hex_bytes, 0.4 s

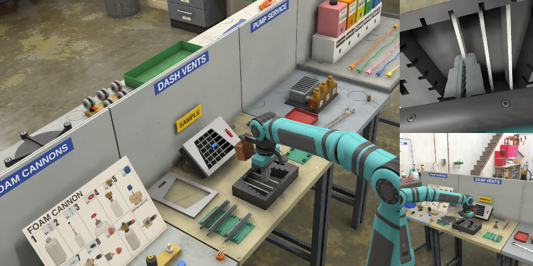R 140 1197 1393, 0 100 0, -63 0 -78, 2. Camera 1234, -5 58 82, 100 8 0

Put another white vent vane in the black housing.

7FA7FD84C800800800FEE
